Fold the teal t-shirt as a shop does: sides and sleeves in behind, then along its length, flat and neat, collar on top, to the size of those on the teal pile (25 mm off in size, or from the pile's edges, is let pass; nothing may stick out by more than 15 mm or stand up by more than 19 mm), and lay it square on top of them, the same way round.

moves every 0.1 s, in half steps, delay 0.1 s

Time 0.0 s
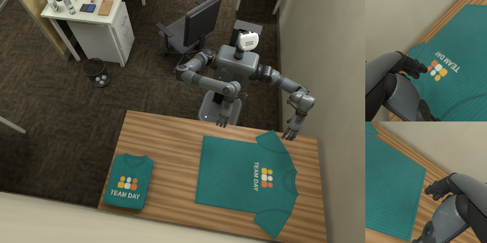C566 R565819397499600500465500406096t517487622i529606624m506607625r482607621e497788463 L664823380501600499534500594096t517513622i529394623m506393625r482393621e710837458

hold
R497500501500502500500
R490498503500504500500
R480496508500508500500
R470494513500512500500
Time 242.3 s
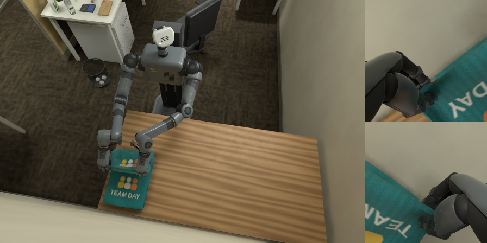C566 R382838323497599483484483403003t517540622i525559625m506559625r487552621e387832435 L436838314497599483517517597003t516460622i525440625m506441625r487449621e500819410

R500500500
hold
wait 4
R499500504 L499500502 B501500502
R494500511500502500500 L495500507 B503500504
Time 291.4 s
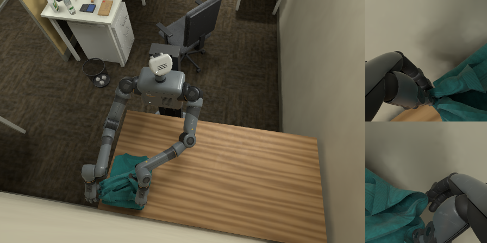C566 R363860284500600500483500401042t517518624i526576624m506576624r485576621e377836393 L435858274499600495517505598000t516459625i524445625m506448627r487452621e504827363

R498496499
R496496499
R494494498
R494490498
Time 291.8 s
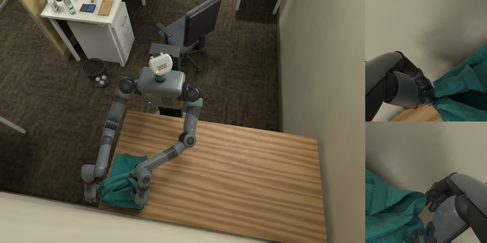C566 R363860283500600500483500401042t517518624i526576624m506576624r485576621e376836392 L435858274499600495517505598000t516459625i524445625m506448627r487452621e504827363

R492486499
R490482499
R490480499
R491480501
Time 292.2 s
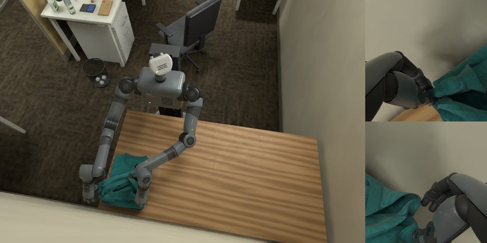C566 R361857283500600500483500401042t517518624i526576624m506576624r485576621e376834391 L435858274499600495517505598000t516459625i524445625m506448627r487452621e504827363

R492476504
R493472508
R493468513497498501500
R492466516
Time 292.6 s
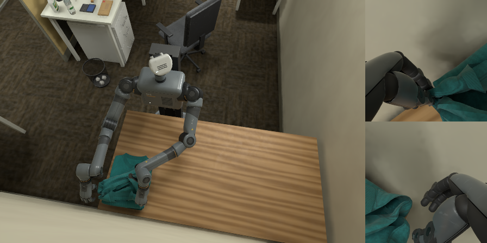C566 R359852284500600500483500401042t517518624i526576624m506576624r485576621e375832391 L435859274499600495517505598000t516459625i524445625m506448627r487452621e504827363

R493464521496500501500
R496466524
R497472527496500501500
R500474525
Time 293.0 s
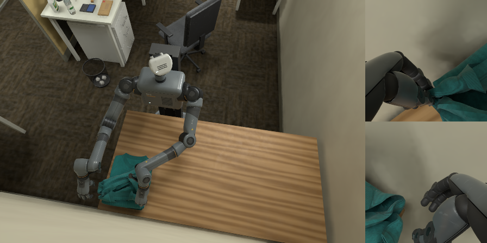C566 R358844288500600497483497401042t517518624i526576624m506576624r485576621e372834394 L435859274499600495517505598000t516459625i524445625m506448627r487452621e504827363

R501482526498500499500
R503486527498500499500
R505492529497500501500
R504492531497498501500
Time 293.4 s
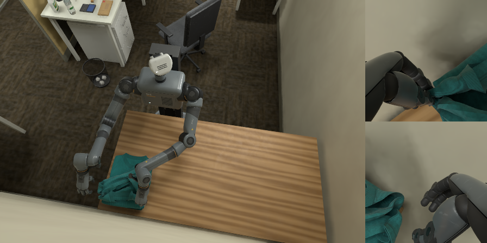C566 R358840294500600495483495402042t517518624i526576624m506576624r485576621e370837397 L435859274499600495517505598000t516459625i524445625m506448627r487452621e504827363

R505492534
R506492536498498499500
R508492539498498499500
R508494543498498499500
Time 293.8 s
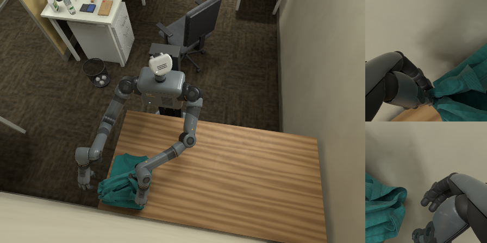C566 R359838301499600492485492402042t517518624i526576624m506576624r485576621e369841402 L435859274499600495517505598000t516459625i524445625m506448627r487452621e504827363

R507494545497496501500
R507496545
R509496548500496500500
R510496550498494499500
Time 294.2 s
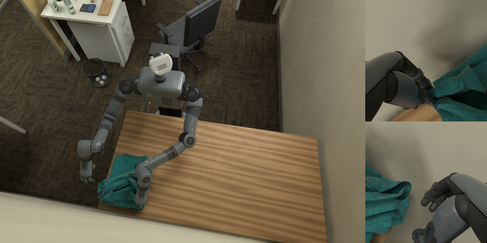C566 R361837310499600490487490401042t517518624i526576624m506576624r485576621e368846409 L435858274499600495517505598000t516459625i524445625m506448627r487452621e504827363

R509494554498494499500
R510496556498496499500
R511496559498496499500
R511498559500494500500
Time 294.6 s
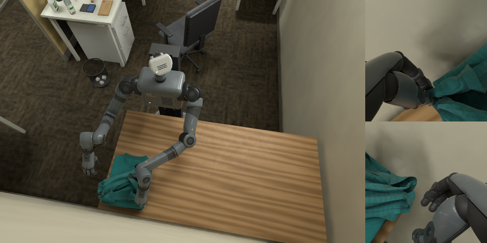C566 R363836322499599488490488401042t517518624i526576624m506576624r485576621e367851417 L435858274499600495517505598000t516459625i524445625m506448627r487452621e504827363

R510498561500494500500
R510498563498494499500
R510498556500494500500
R507498547500496500500
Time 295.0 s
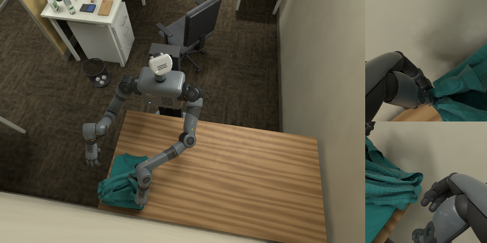C566 R365836335500599487494487401042t517518624i526576624m506576624r485576621e368856426 L435859274499600495517505598000t516459625i524445625m506448627r487452621e504827363

R507500534500496500500
R505500523
R502500511
hold
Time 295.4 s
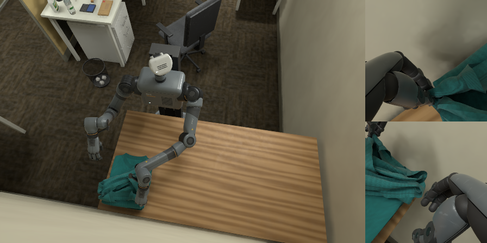C566 R366835343500599486497486401042t517518624i526576624m506576624r485576621e368858432 L435858274499600495517505598000t516459625i524445625m506448627r487452621e504827363

hold
hold
R499500496
R500500489498500499500
R501500479496502501500
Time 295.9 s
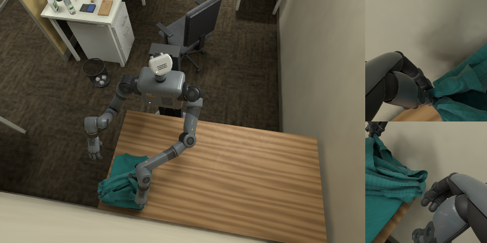C566 R366836343500599487497487401042t517518624i526576624m506576624r485576621e368858432 L435858274499600495517505598000t516459625i524445625m506448627r487452621e504827363

R501502468496502501500
R500502458494502500500
R501502449491504501500
R502504448491504501500
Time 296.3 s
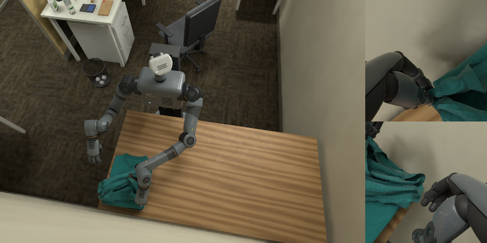C566 R366836337500599483496483402042t517518624i526576624m506576624r485576621e369858429 L435858274499600495517505598000t516459625i524445625m506448627r487452621e504827363

R502506448491504501500
R502508446491504501500
R502508446491504501500
R502508446491504501500
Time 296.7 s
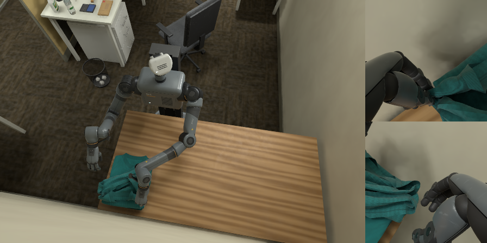C566 R367837325498597477493477403042t517518624i526576624m506576624r485576621e370857424 L435858274499600495517505598000t516459625i524445625m506448627r487452621e504827363

R502508446491506501500
R502510448491506501500
R503512448491504501500
R505514449491504501500
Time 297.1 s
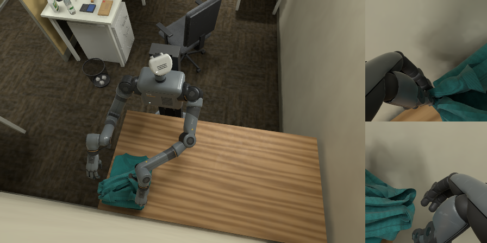C566 R367839313497596472490472405042t517518624i526576624m506576624r485576621e372855419 L435858274499600495517505598000t516459625i524445625m506448627r487452621e504827363

R505516449493504502500
R503518448493506502500
R505518451494506500500
R504516459494504500500
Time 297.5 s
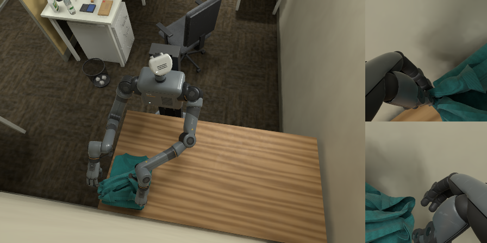C566 R368842301495594467487467407042t517518624i526576624m506576624r485576621e375854414 L435858274499600495517505598000t516459625i524445625m506448627r487452621e504827363

R504514470495502502500
R503510480496502501500
R502506488
R500502494
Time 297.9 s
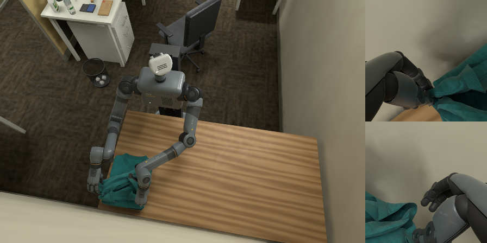C566 R369845293494593464485463408042t517518624i526576624m506576624r485576621e377854411 L435859274499600495517505598000t516459625i524445625m506448627r487452621e504827363

hold
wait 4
R499500502
hold
hold
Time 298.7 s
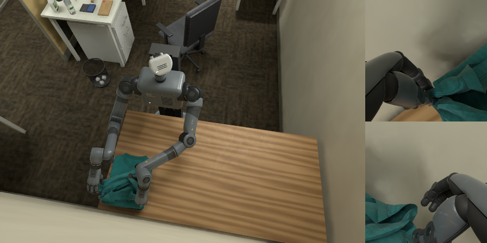C566 R369846293494593463485463408042t517518624i526576624m506576624r485576621e377854410 L435858274499600495517505598000t516459625i524445625m506448627r487452621e504827363

hold
R501500498
R500500494502500501500
R500498487506500500500
R500498483511500500500
R502498477513500498500
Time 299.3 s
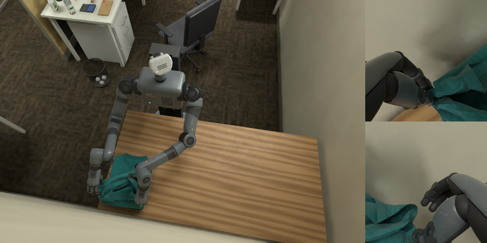C566 R368846291494594466485465408042t517518624i526576624m506576624r485576621e377852408 L435858274499600495517505598000t516459625i524445625m506448627r487452621e504827363

R502500475514500496500
R502500475514500496500
R500500477516500497500
R500500477515500499500
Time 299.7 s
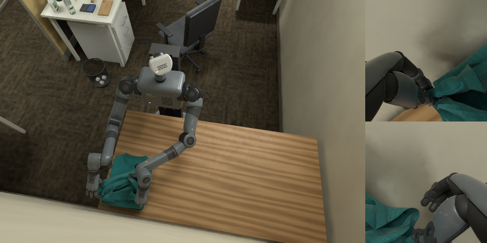C566 R369846287496597476484475404042t517518624i526576624m506576624r485576621e377846401 L435859274499600495517505598000t516459625i524445625m506448627r487452621e504827363

R502502477515500499500
R502508477516500497500
R501514479516500497500
R500524483513500498500
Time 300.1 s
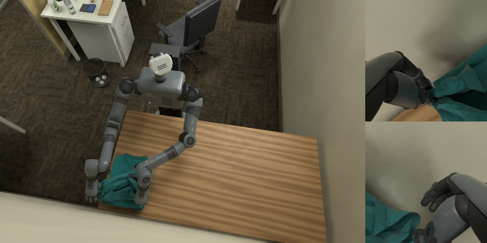C566 R369847282498599488484487402042t517518624i526576624m506576624r485576621e379838393 L435858274499600495517505598000t516459625i524445625m506448627r487452621e504827363

R500530489509500499500
R501530496505500498500
R500524500503502499500
R499518502
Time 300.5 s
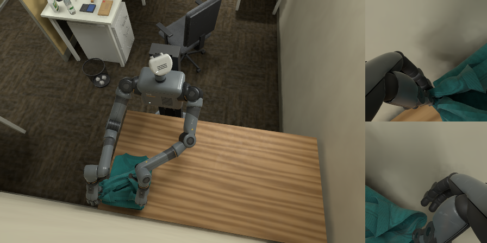C566 R369853279499600496484496401042t517518624i526576624m506576624r485576621e380835390 L435859274499600495517505598000t516459625i524445625m506448627r487452621e504827363

R500512500
R500506500
hold
hold
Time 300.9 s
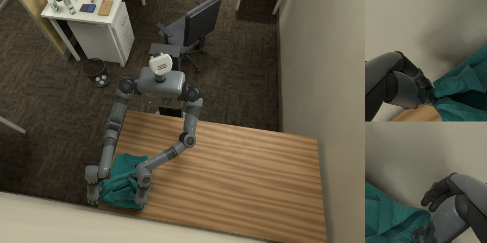C566 R369856279499600496483496402042t517518624i526576624m506576624r485576621e381836390 L435859274499600495517505598000t516459625i524445625m506448627r487452621e504827363

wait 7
Rt500503500i500498500m500498500r500497500
Rt500505500i500496500m500495500r500495500
Ri500496500r500494500
Rt500504500i500496500m500496500r501494500
